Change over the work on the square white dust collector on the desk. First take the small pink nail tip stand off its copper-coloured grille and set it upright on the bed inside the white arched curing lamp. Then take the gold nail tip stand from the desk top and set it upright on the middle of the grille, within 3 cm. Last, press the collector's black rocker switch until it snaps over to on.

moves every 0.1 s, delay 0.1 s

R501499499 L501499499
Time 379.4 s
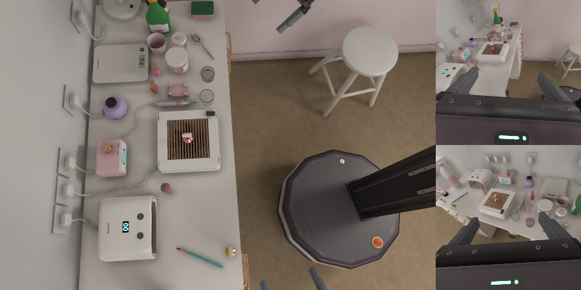C574 R528684395428550452450510586110e581577408 L536694233471537588595521522110e614612161

hold
R501501500
R502503500e500504500 Le501503499
R502505499e501507500
R501507499e500508500 Le503504498
R501508500e500509500 L501498500e503504498
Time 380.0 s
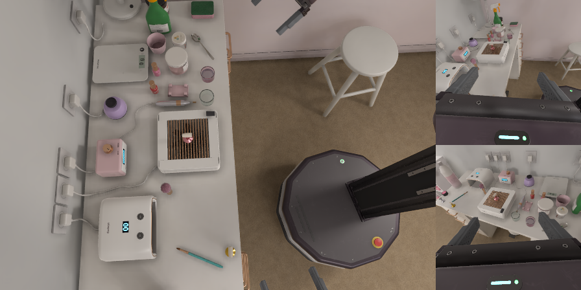C574 R528686395428550452450511586110e581579408 L536694233471537588595521522110e614613160

R501511500e500512500 Le504506498
R501512499e500513500 Le504507498
R501514499e500515500 Le505508498
R502515500e500516500 Le506509497
R502516500e500518500 Le506510497
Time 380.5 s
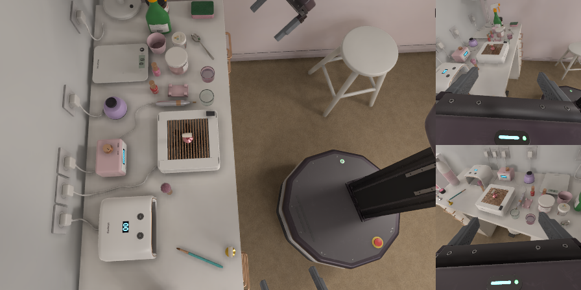C574 R528693395428550452450511586110e581586408 L536694233471537588595521522110e617616159

R501517499e500518500 Le507511497
R501519499e500520500 Le507512498
R501520499e500521500 Le507512498
R501520500e500521500 Le507513498
R501521500e500521500 Le507513498
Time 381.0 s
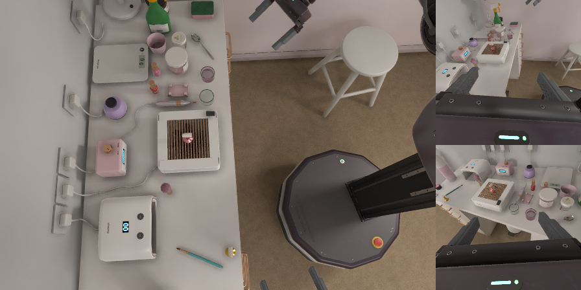C574 R528704395428550452450511586110e581597408 L536694233471537588595521522110e621622158

R501521500e500522500 Le507514498
R501521499e500522500 Le508516498
R501521499e500522500 Le508516499
R501521500e500522500 Le507516499
R501521500e500522500 Le507516499
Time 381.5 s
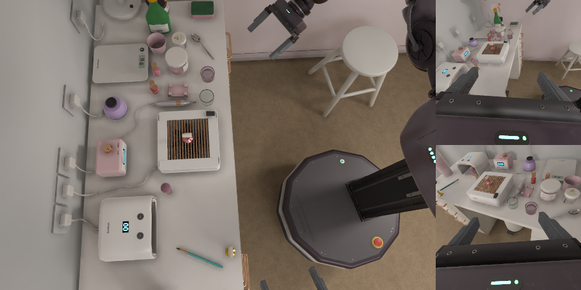C574 R528717395428550452450511586110e581609408 L536694233471537588595521523110e626630157

R501520499e500521500 Le507517499
R501519499e500520500 Le506517499
R502518500e500519500 Le505516500
R502518500e500519500 Le505515500
R501516500e500517499 Le504515500
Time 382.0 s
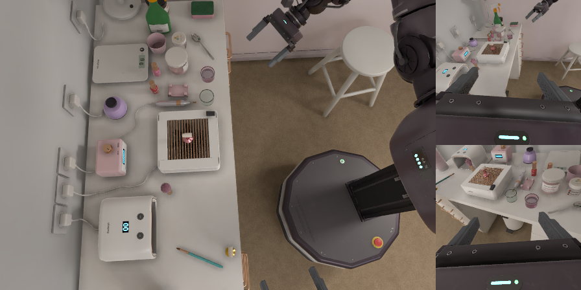C574 R529728395428550452450510586110e581620408 L536694233471537588595521522110e630639156

R501514499e500515499 Le504514500
R501513499e500514500 Le503512500
R501512500e500512501 L502500499e502510500
R501510500e500511500 Le501508500
R501508500
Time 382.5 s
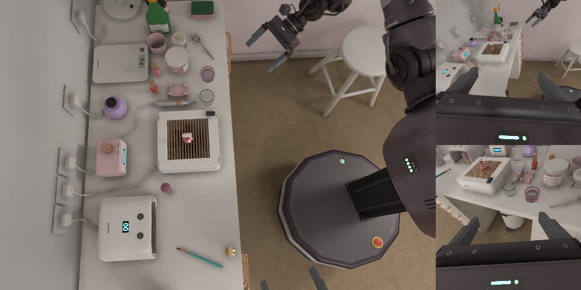C574 R529736395428550452450511586110e581629408 L536694233471537588595521522110e633646156

R501506499e500507500 Le500506500
R501504500
R501503500e500504500 Le499504500
hold
R501500499
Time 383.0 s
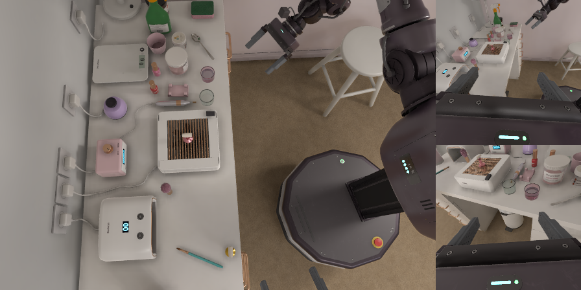C574 R528739395428550452450510586110e581632408 L536694233471537588595521522110e633649156

hold
hold
R498499495500501501465
R493499489500502501500
R486497479501504501500
R480496471501505502500
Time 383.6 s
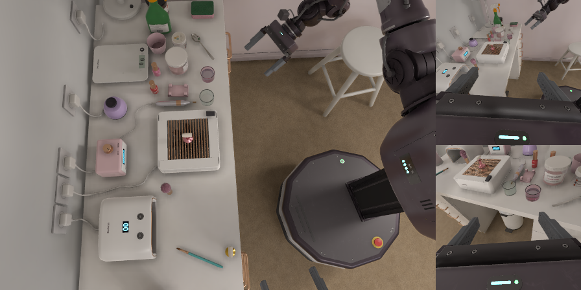C574 R527739392427550453451510586110e581632408 L536694233471537588595521522110e633649156

R476496464501506503500
R473496460501507504500
R472495459501508503500 L501500500
R472495459501508503500
R472495460501508503500
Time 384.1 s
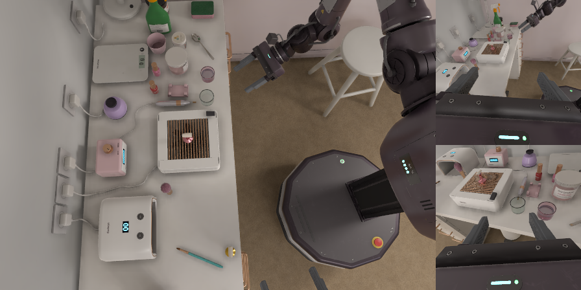C574 R513737373420547463462506592075e581632408 L536694233471537588595521522110e633649156

R472495459501508503500
R473495459501507503500
R473495459501507503500
R472495460501508504500
R473495461501508504500
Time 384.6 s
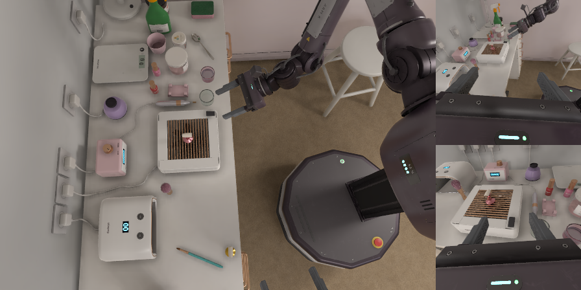C574 R497734350413542476475503597075e578646410 L536694233471537588595521522110e633649156

R475496464501507503500
R478496468501506502500
R485496477500504502500
R492498487500502501500
R497499494
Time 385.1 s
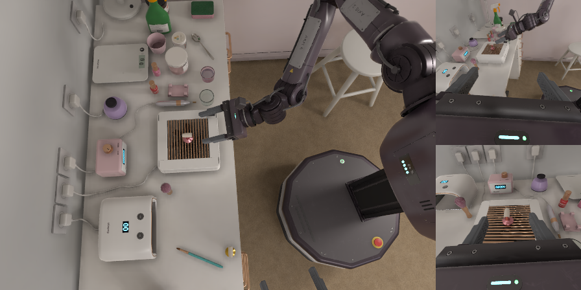C574 R484733332408538488487500599075e571669405 L536694233471537588595521522110e633649156

hold
hold
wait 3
R502499500
hold
hold
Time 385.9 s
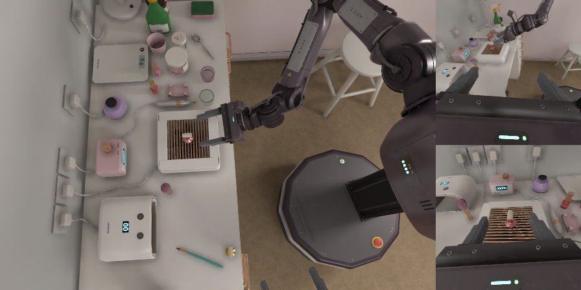C574 R483732330408538489488500599075e570670404 L536694233471537588595521522110e633649156

hold
R497504500500501500475
R491510500
R484516499500502500500
R481520498500502499500
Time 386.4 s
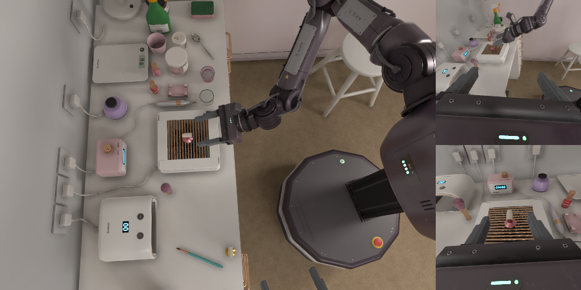C574 R480736330408538490489500599062e569673403 L536694233471537588595521522110e633649156

R483517499500502499500
R486512499
R490508499
R492505500
R495502500
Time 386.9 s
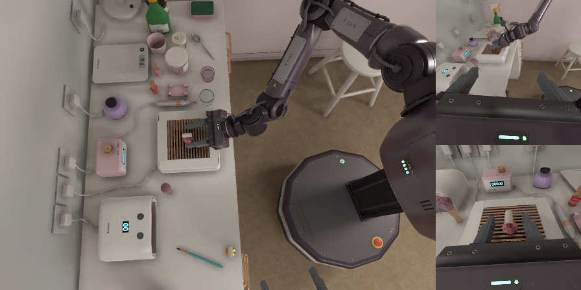C574 R472743330408539492491500600050e566681398 L536694233471537588595521522110e633649156

hold
hold
hold
hold
R501500500500500500461
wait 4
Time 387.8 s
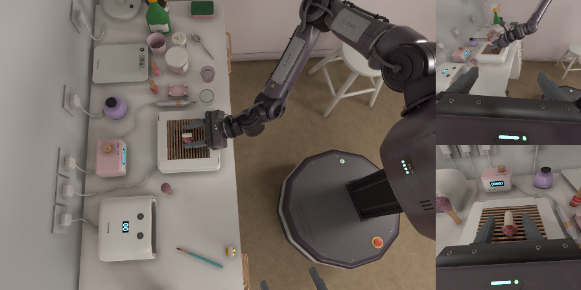C574 R471744330408539492491500600046e566681398 L536694233471537588595521522110e633649156

hold
hold
hold
hold
R501499500500500500495
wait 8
R501498500
hold
hold
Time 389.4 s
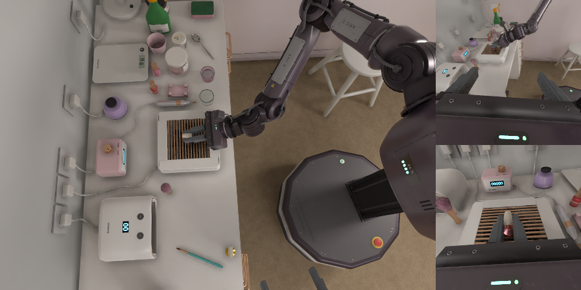C574 R471744329408539492491500600014e566681398 L536694233471537588595521522110e633649156

hold
R501493500500500500504
R502486499
R503478494
R504473485
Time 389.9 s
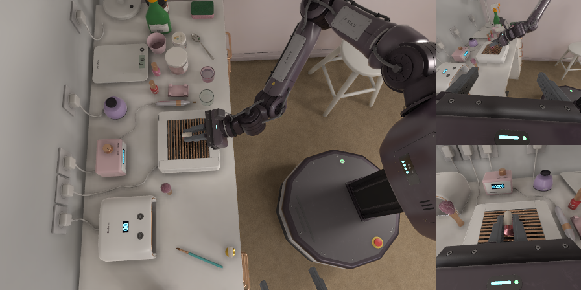C574 R471740329408539492491500600014e566680399 L536694233471537588595521522110e633649156

R502479470
R501491456
R500498450500501500500e479533467
R500500449e477531461
R500500449500501501500
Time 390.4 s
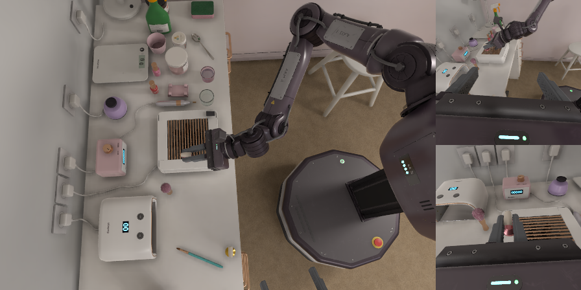C574 R472733308408539493492500600014e561687391 L536695233471537588595521522110e633649156

R501501449
R501503449
R500504450
R500505450500501500500
R499506452
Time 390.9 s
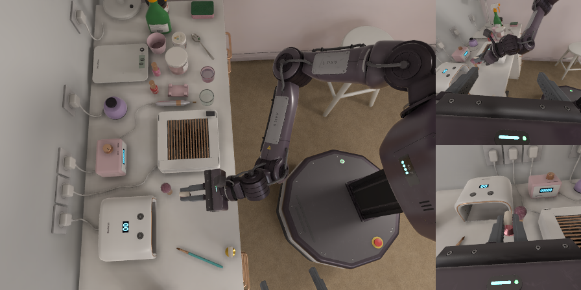C574 R471735280408539494493500600014e550700366 L536694233471537588595521522110e634649156

R495510456
R489515463
R482518476
R478519488499500500500
R482516497
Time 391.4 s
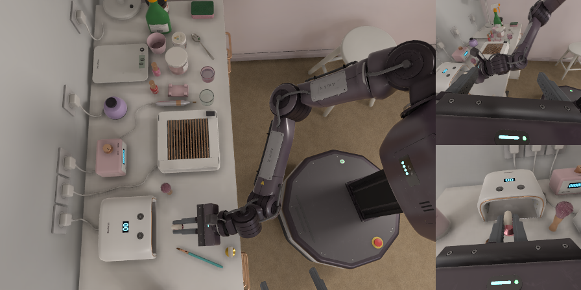C574 R465743260408539495494499600014e547704342 L536694233471537588595521522110e634649156

R488510501
R494504502
R499501502
hold
hold
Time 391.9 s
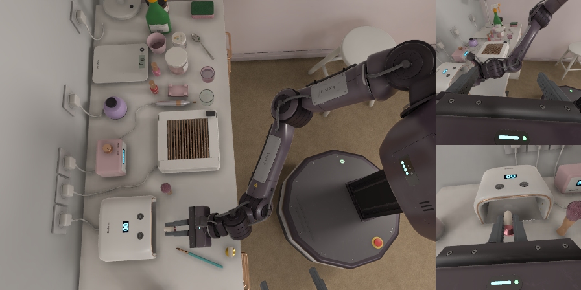C574 R460747259408539495494500600014e548705338 L536694233471537588595521522110e634649156

hold
hold
hold
R501499502
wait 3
R495502501
R490506500
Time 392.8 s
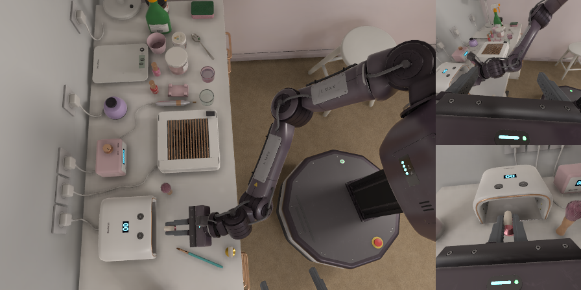C574 R460747260408539495494500600014e548705339 L536694233471537588595521522110e634649156

R484508500500500500500
R479510500
R478509500
R479507500
R479504499
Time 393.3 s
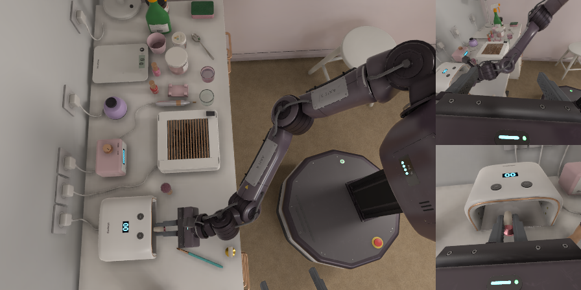C574 R450752259408539495494500600014e548705332 L536694233471537588595521522110e634649156

R479504499
R480504500
R482504501
R487503501
R493503501
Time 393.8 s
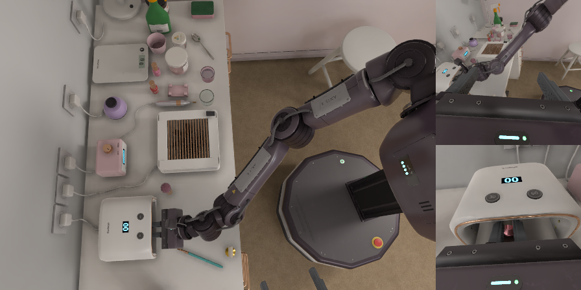C574 R438755258408539495494500600014e547701322 L536694233471537588595521522110e634649156

R497502501
R498502501500500500520
hold
hold
hold
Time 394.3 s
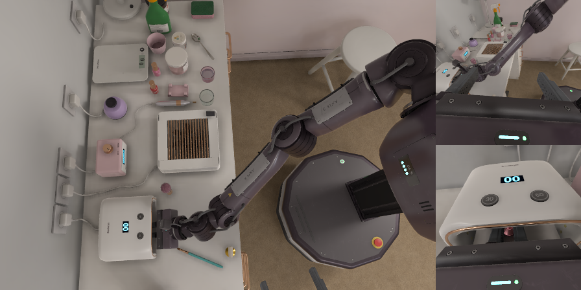C574 R436757258408539495494500600014e547699316 L536694233471537588595521522110e634649156

hold
hold
hold
hold
hold
hold
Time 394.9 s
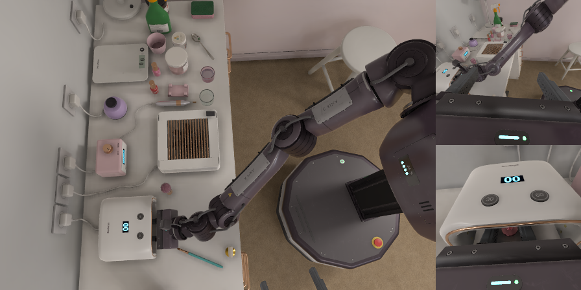C574 R436757258408539495494500600034e547699316 L536694233471537588595521522110e634649156

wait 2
R507497502
R515494502
R524491504
R531488503
R533488503
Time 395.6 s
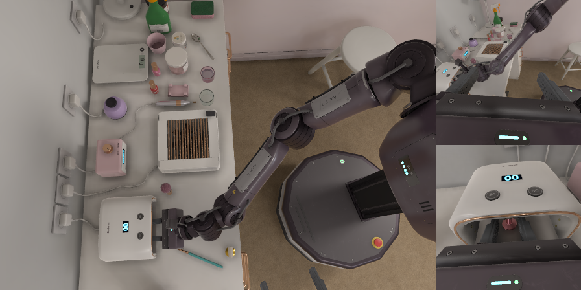C574 R441755259408539495494500600034e547702325 L536694233471537588595521522110e634649156

R532487502500498500500
R526488501502492498500
R521489500503487497500
R519488499503484497500e504501535
R520487498503482496500e505500534
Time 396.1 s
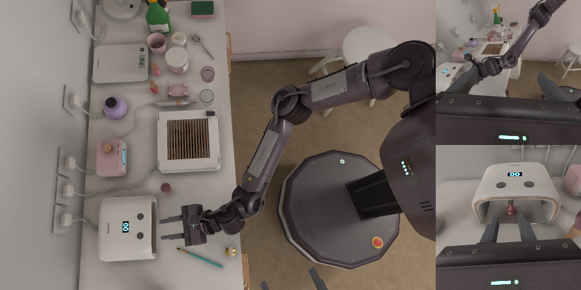C574 R457749259410542486483497599034e548705343 L536694233471537588595521522110e634649156

R520487497504481496500
R520489497504481497535
R521492497503482496500
R522493496503482496500
R524495495503482496500
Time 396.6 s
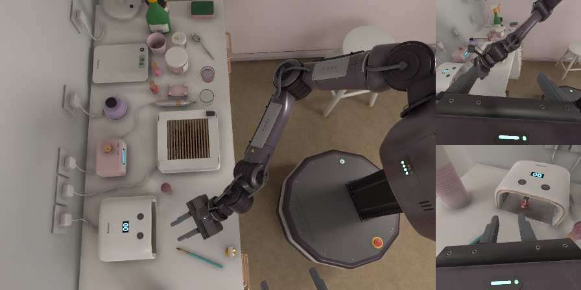C574 R468743257423550460450493587034e550703360 L536694233471537588595521522110e634650156

R525497495504482496500
R527498494504482496500
R528499493503482495500
R527501493503481495500
R527501493504481496500
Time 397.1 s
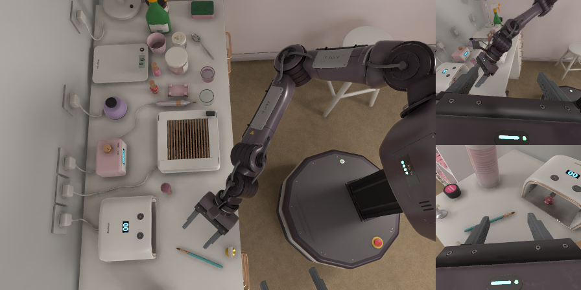C574 R482742254445558441424493564069e550699368 L536694233471537588595521522110e634650156

R527501493504482496500
R527501493504482496500
R527501494504482496500
R527502495503482496500
R525501495503483496500
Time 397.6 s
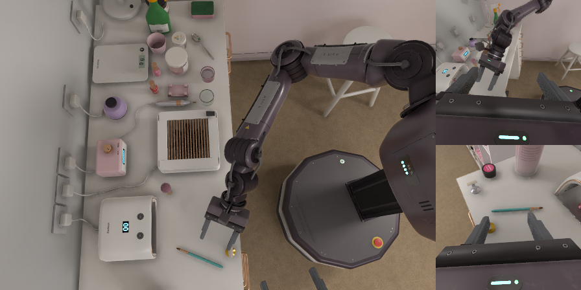C574 R497743250472566431406495534069e547695368 L536694233471537588595521522110e634650156

R523500496503485496500
R517500497502489497500
R510500499501493499500
R505500500
hold
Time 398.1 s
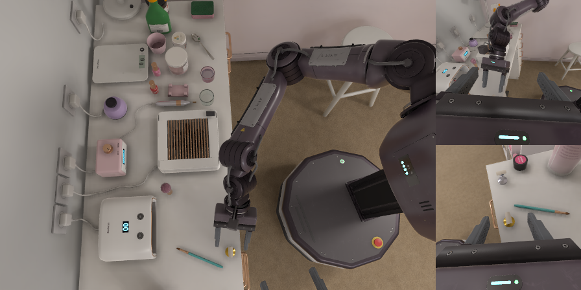C574 R507744248493570429400500510069e544693365 L536694233471537588595521522110e634650156

R501499501500500500500
hold
R500500500500500500480
R500505499500499500500
R500512497500497500500
R500520495500495500500
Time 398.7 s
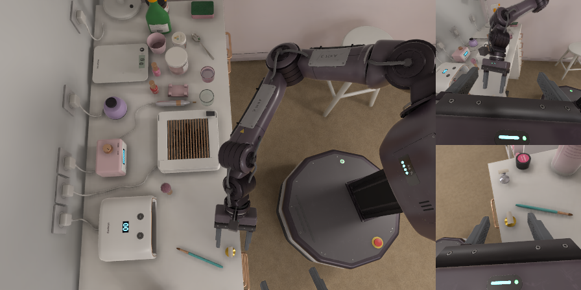C574 R508745247494571429400500508065e544693364 L536694233471537588595521522110e634650156

R500525493500494500500
R500522493500496500500
R500516493500498500500
R501511494
R500508495
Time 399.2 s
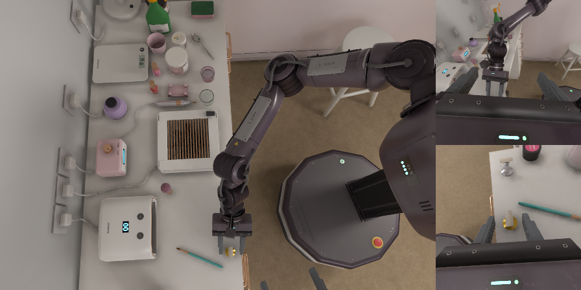C574 R507757243500571429400500500049e543696358 L536694233471537588595521522110e634650156

R500505497
hold
hold
hold
R501499501500500501462
hold
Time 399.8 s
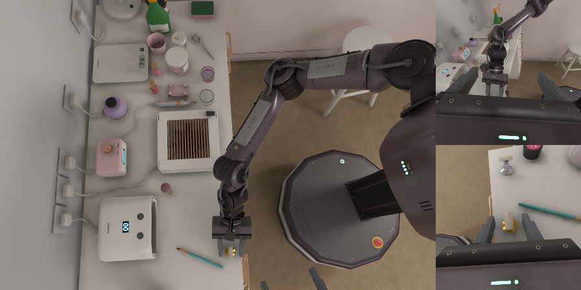C574 R507759242500571429400500501049e543696356 L536694233471537588595521522110e634650156

R501499501
hold
hold
hold
R500499501500500500495
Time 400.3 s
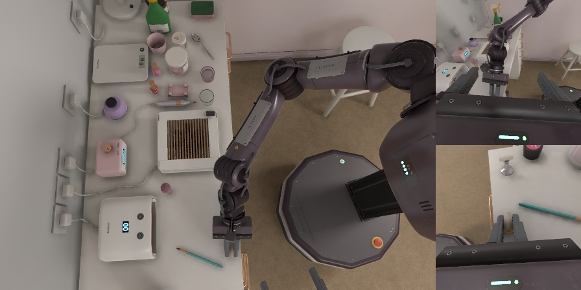C574 R507759242499571429400499500014e543697356 L536694233471537588595521522110e634650156

hold
R501499501500500500495
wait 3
R500493501499502500504
R499485501499504500500
R499473501500508500500
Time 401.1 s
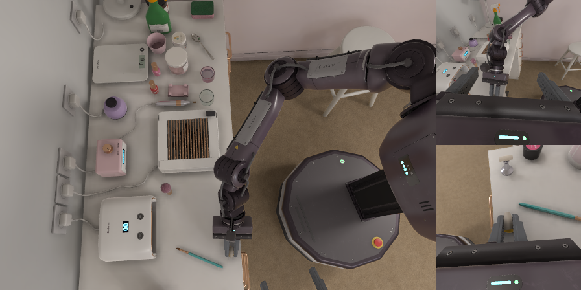C574 R507758242499571429400500502014e543696356 L536694233471537588595521522110e634650156

R498463502500512500500e501498508
R496458507500515500500e502497510
R493461515500517500500
R488471527500517500500
R484484539500517500500
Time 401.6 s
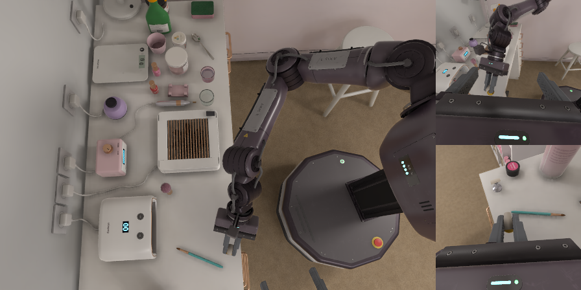C574 R505739245482571432403500525014e544694363 L536694233471537588595521522110e634649156

R481492547500517500500
R480498551500517500500
R480499552500517500500
R480500552500516500500
R480500552500516500500
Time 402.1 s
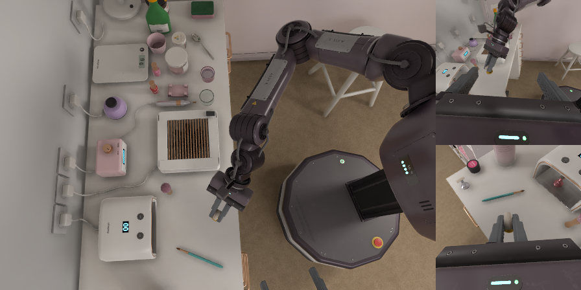C574 R494735270461571441416500555014e551689381 L536694233471537588595521522110e634649156

R481500551500517500500
R481500552500517501500
R481500552500516501500
R480500552500516500500
R481501552500517500500
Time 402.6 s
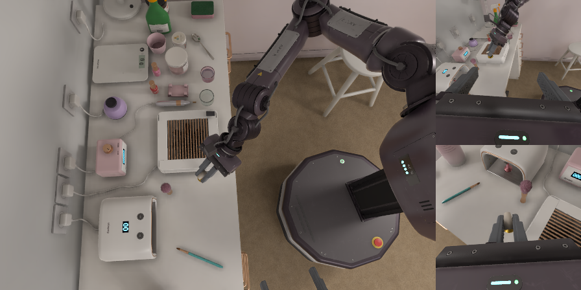C574 R483735298445571456438500578014e560679395 L536694233471537588595521522110e634649156

R481502552500517500500
R482502551500516500500
R486506542500513500500
R490510531501510500500
R495512517501506501500
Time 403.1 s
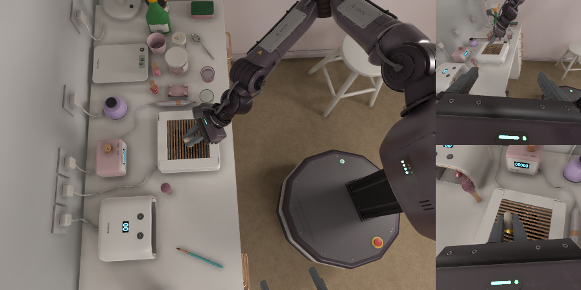C574 R473737325435571474463500593014e566671402 L536694233471537588595521522110e633649156

R499512506
R501508500500500500500
hold
hold
hold
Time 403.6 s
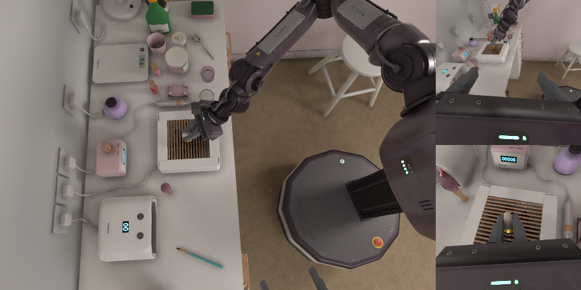C574 R471742329433571477468500595014e566672402 L536694233471537588595521522110e633649156

hold
hold
R501499499
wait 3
R501502500
R501505500
R502507500
